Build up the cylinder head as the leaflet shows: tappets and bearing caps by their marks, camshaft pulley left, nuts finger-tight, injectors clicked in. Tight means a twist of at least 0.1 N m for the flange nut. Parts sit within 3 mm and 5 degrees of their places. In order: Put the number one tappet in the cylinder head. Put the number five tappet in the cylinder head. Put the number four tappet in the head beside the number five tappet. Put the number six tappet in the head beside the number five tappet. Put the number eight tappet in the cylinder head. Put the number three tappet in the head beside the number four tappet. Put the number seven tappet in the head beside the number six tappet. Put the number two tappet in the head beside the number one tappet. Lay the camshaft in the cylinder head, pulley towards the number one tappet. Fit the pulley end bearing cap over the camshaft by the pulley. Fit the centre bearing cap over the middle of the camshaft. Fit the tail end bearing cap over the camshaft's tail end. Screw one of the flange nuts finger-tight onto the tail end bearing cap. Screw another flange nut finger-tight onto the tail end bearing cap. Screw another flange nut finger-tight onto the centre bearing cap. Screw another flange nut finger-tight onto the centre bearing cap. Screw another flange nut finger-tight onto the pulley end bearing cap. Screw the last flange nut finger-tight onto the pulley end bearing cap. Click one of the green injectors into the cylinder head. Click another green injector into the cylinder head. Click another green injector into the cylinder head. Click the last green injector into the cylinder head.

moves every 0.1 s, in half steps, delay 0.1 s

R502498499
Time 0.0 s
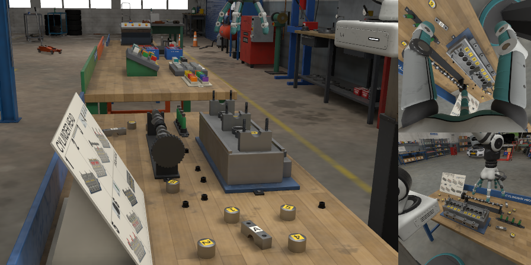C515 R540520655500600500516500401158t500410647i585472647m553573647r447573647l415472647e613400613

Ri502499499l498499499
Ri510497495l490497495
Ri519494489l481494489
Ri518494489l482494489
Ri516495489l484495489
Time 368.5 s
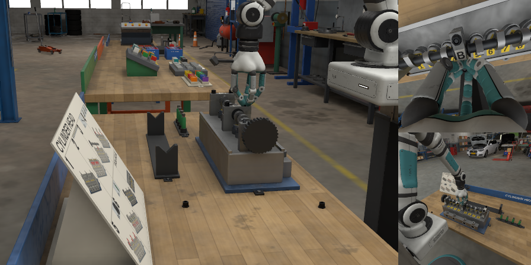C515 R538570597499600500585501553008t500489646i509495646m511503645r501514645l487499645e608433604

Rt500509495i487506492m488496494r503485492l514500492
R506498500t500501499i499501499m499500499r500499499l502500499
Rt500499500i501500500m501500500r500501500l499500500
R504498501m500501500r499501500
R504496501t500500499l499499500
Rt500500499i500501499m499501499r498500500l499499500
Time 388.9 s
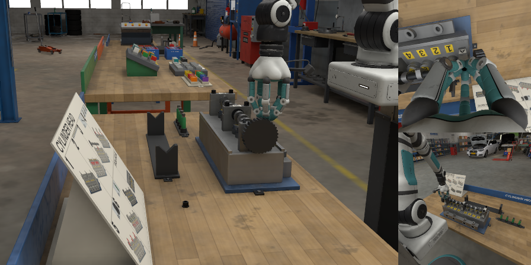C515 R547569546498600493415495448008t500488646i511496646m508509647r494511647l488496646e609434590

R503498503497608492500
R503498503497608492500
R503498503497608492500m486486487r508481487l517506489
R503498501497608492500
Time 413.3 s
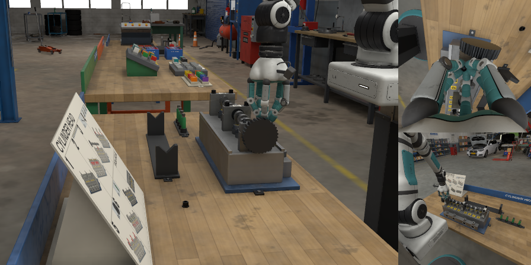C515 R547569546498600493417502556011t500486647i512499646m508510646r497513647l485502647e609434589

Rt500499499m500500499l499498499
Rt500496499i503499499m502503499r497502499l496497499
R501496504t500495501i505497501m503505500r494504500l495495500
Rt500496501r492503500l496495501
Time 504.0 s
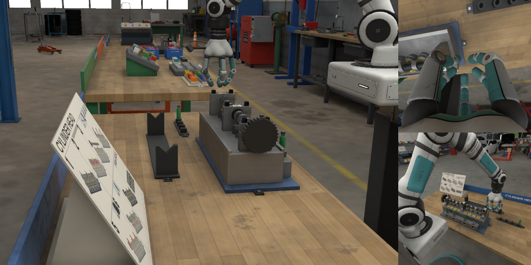C515 R517567663500600499581500559034t500475647i524492647m515520647r485520646l476492647e592444628

R440526588
R440526586503502501500
R440526586
R440526586
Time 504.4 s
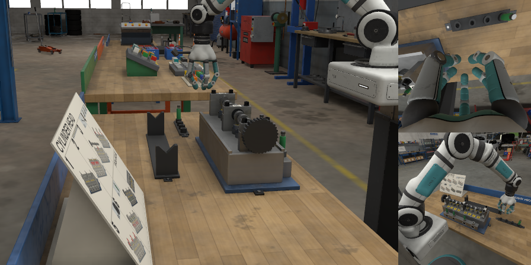C515 R504573682500600500581500559034t500475647i524492647m515520647r485520646l476492647e580457639

R442526585
R443526583
R449530572
R456536561
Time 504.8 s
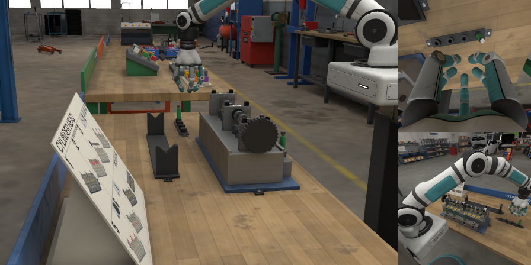C515 R491579701501600500581500559034t500475647i524492647m515520647r485520646l476492647e570477650

R467538544
R483536523
R496526506
R500510500
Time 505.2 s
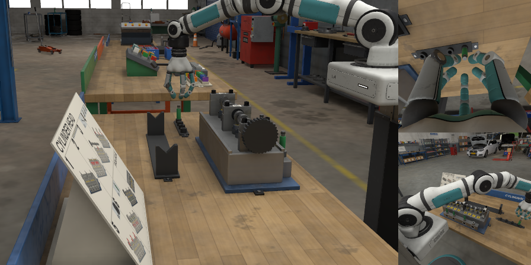C515 R484588710501600500581500559034t500475647i524492647m515520647r485520646l476492647e565497655

hold
R502498499500500500500
hold
hold
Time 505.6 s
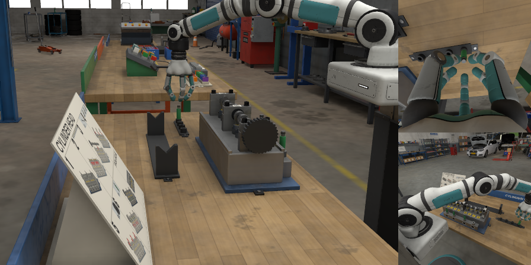C515 R483589711500600500581500559034t500475647i524492647m515520647r485520646l476492647e565498656

hold
hold
R503496497
hold
hold
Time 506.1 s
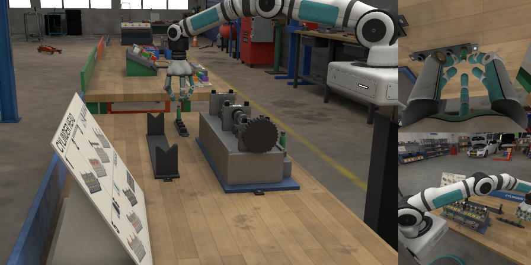C515 R483590711500600500581500559034t500475647i524492647m515520647r485520646l476492647e565498656

R501512497t500504500i497501500m498497500r501498500l503501500
R502524495t500506500i495501500m497496500r503497500l505502500
R502530495
R503524497t500506500i495501500m497496500r503497500l505502500
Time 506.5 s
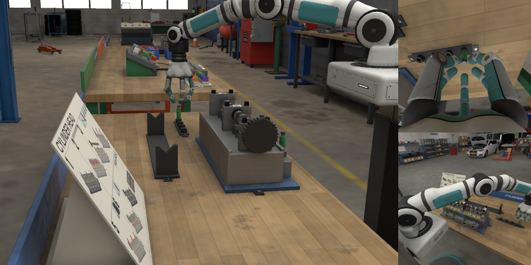C515 R483592710500600500581500559030t500478647i522493647m513519647r486519646l478493647e564500656

R503520497t500506500i495502500m497496500r502496500l505502500
R503514497t500506500i495502500m497496500r502496500l505502500
Rt500506500i495502500m497495500r503496500l505502500
R502500499t500506500i495502500m497495500r503496500l505502500
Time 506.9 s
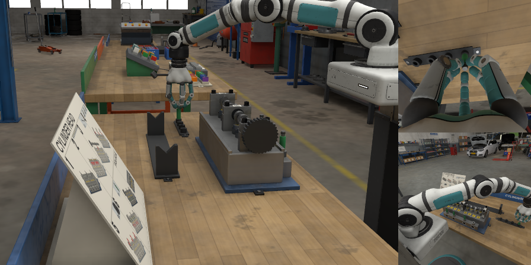C515 R484597710500600500581500559018t500485647i516495647m510514647r489515646l483495647e564502656

Rt500506500i495502500m497495500r503496500l506502500
Ri494502500m496495500r503496500l506502500
Rt500500499i494502499m500499499r503496500l507502499
Ri492502501r502497500l509502501
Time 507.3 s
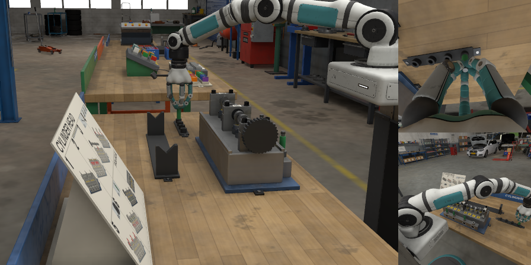C515 R483597710500600500581500559009t500490648i512497648m508511648r492511647l488497648e564503656

Rt500507496i493502495m495492495r504495496l511503497
R503496497t500515492i482506487m488484489r510487489l518505486
R504478499t500522487i473508477m483477481r515479481l526508476
R503454497t500516491i478506484m486481486r512483487l522507482
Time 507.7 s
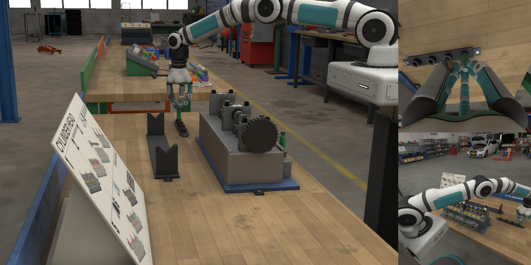C515 R484597710500600500581500559008t500490647i511497649m508510647r493510647l490497651e564502656

R513428484i481506486l521506484
R527414469i481506487r511484488
R544414452t500516491i480506486m487480485r512483487l523505484
R558430436i481505487m488481486r512484488l521505485
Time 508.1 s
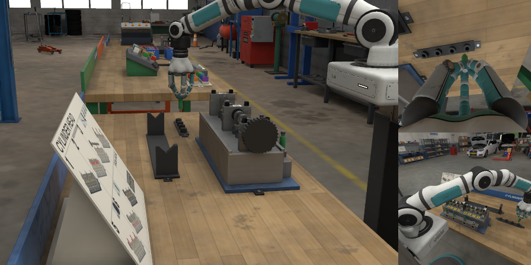C515 R485587708500600500581500559005t500491647i509497647m506510647r493510646l490498648e567488653

R563444428
R566452425t500518489i479506485m486479483r513482485l523505483
R568456424t500520487i477507483m484477481r515480483l526506481
R568456424t500521486i475508481m483475478r516478481l528506479
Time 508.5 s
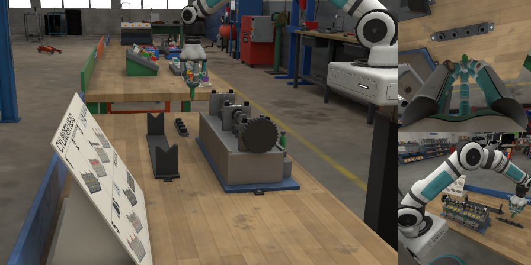C515 R499572693500600501581500559005t500492647i509497647m506510647r493509646l490498648e577463644

R566454425
R566454425t500522485r516479481
R568456424
R569456426
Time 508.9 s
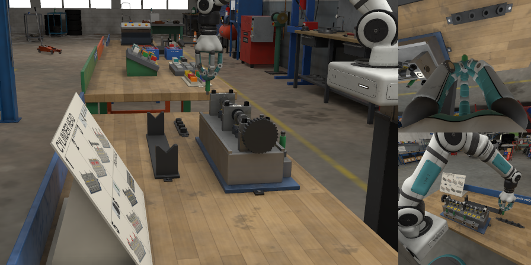C515 R513562677499600501581500559005t500492647i509497647m506509647r493509646l490498648e589447634

R568458424
R567464422t499522485i476507482m483474477l527506480
R569472422
R569480422
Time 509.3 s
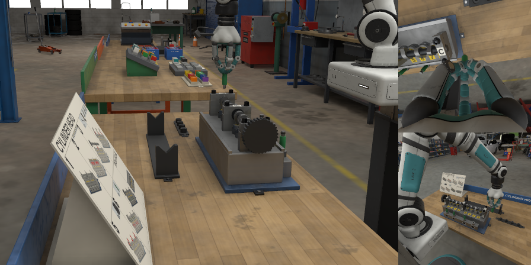C515 R525555662499600501581500559005t500492647i509497647m506509647r493509646l490498648e604436623

R571494421
R568510424t499522485l527505481
R560536436
R549558448
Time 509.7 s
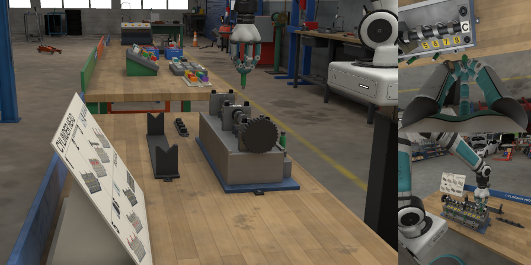C515 R542553643500600501581500559005t500492647i509497647m506509647r493509646l490498648e619430614

R532576465t499520486i480506486m484476479r514481484l523504484
R517582481t499518488i483505489m485478482r513484487l520503487
R508568493t499520486i480506486m484476479r514482484l522503485
R504546499t499522485i478507484m483474477r516480482l525504483
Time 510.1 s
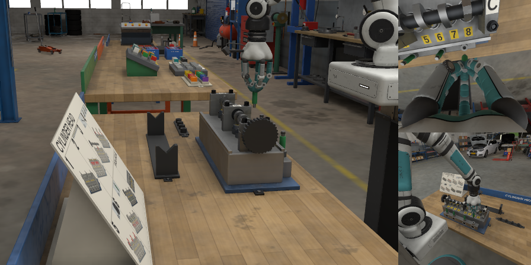C515 R549568635500600500581500559005t500492647i509497647m506509647r493509646l490498648e615431614

R502522499t499523484i477507483m482473476r516479481l526505482
Rt499518489i484505490m486479483r512485488l519502489
Rt499518489l518502489
R501498502t499518489i485504491
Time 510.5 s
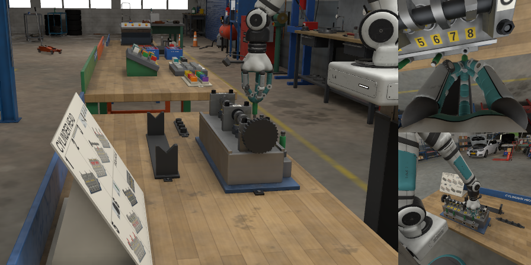C515 R550575634500600500581500559005t500491647i509497647m506509647r493509646l490498648e610433615

Rt499519488
Rt499519488i485505490
Rt499519488
Rt499519488m486479482
Rt499519487l518502489
R503500501t498519487i485504491
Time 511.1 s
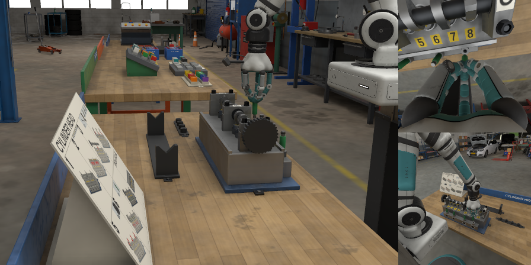C515 R550575635500600500581500559005t500491647i510497648m506509647r493509646l490497648e610433615

R501510502t498520487
R499522503t498520488m486478482
R497526503t498520488
R499526503t498520487
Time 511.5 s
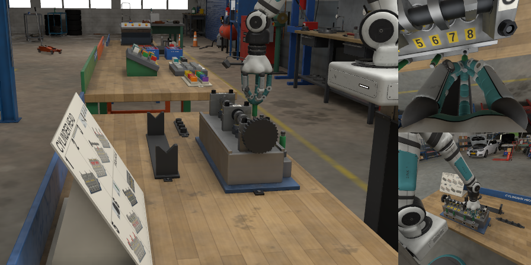C515 R550576635500600500581500559005t500491647i510497648m506509647r493509646l490497648e608433616

R501524502t498520487
R503522501t498520487
R502522499t498520487
R502524499t498520487
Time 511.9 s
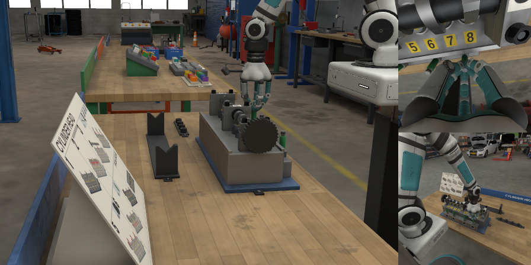C515 R549582635500600500581500559005t500491647i510497648m506509647r493509646l490497648e603435618

R503520501t498520487m485478481
R503522501t500518489i478507483m486480484r513483486l524507482
Rt500519488i475508481m485478483r515481484l526508480
Rt500521486i474509479m484477480r516479481l528508478
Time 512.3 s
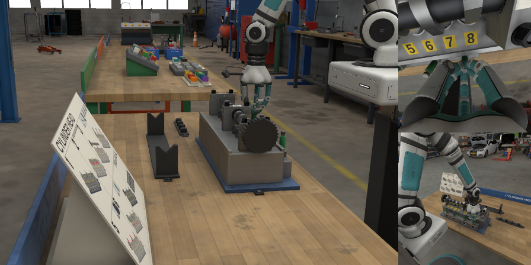C515 R549585635500600500581500559005t500491647i509497647m506509646r493509646l490497648e601436618

R500514500
R500506500
R503498501
R503494501
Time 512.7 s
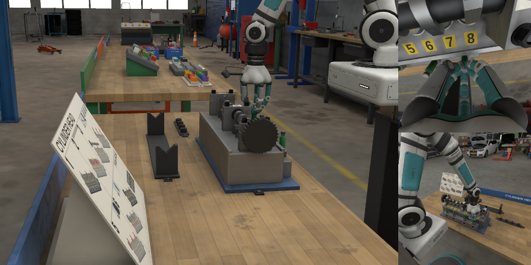C515 R549584635500600500581500559005t500491647i509497647m506509646r493509646l490498648e601436618

R501492502
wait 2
R500494500t500512493i485505490m491486490r509488491l516505489
R500496500t500501499i498500499m499498499r501499499l502500499
Rt500499500i501500500m500501500r500501500l499500500
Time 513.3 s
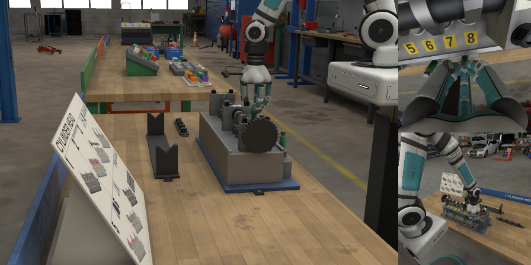C515 R549584635500600500581500559006t500491647i509497647m506510647r493509646l490497648e602436618

hold
Rt500500499i500500499m500500499r500500499l500500499
R503496501t500499499i501500499m500500499r500500499l500499499
R503478501t500496499i504499499m503502499r498503499l497498499
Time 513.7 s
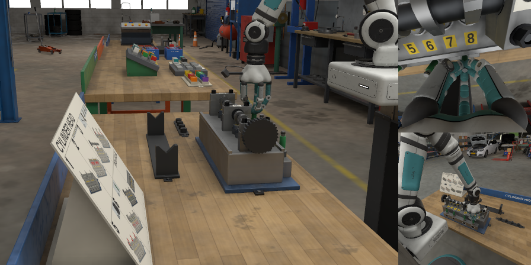C515 R549584635500600500581500559010t500489647i511497647m507512647r491511647l487497648e602436618

R503454501t500491499i508497499m506506499r495507499l493497498
R503426501t500490500i510496500m507508500r493510500l490496499
R504404499t500489500i511496500m507509500r493510500l490496499
R502394499t500489501i511496501m507509501r493510501l490496501
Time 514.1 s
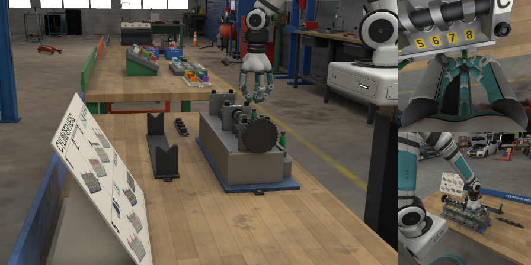C515 R549572635500600500581500559027t500480646i518494646m512517646r486518646l481494646e610433615

R503398501t500489500i511496501m507509501r494509501l490497501
R501420502t500489500i511496501m507510501r493510501l489497501
R501446502t500489500i511497500m507510500r493510500l489497500
R500474500t500489500i511497500m507510500r493510500l489496500
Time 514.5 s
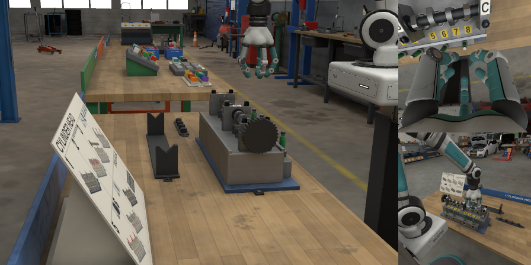C515 R549553635500600500581500559054t500467647i531490647m520528647r478529647l469490647e626429610

Rm505506500r496506500
Ri505498500m502503500
R501500502r501500500
Rr501499500
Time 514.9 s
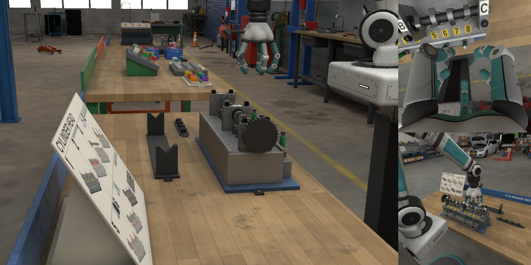C515 R549551635500600500581500559071t500457647i540487647m525535647r474536647l460487647e628429610

hold
hold
Rr500499500
hold
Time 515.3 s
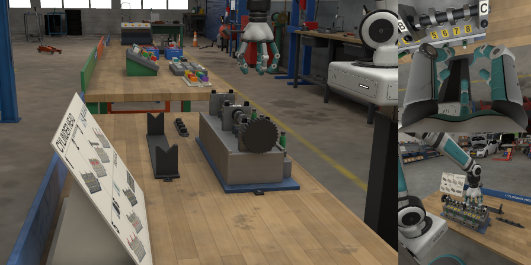C515 R549551635500600500581500559071t500457647i541487647m525535647r474536647l460487647e628429610

hold
hold
hold
hold
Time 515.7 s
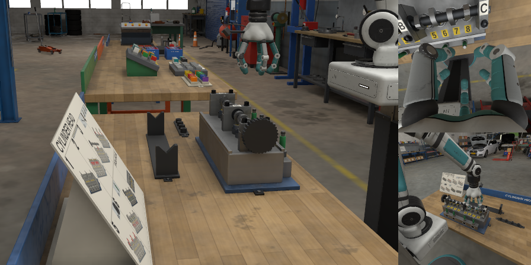C515 R549551635500600500581500559070t500457647i541487647m525535647r474535647l460487647e628429610

done
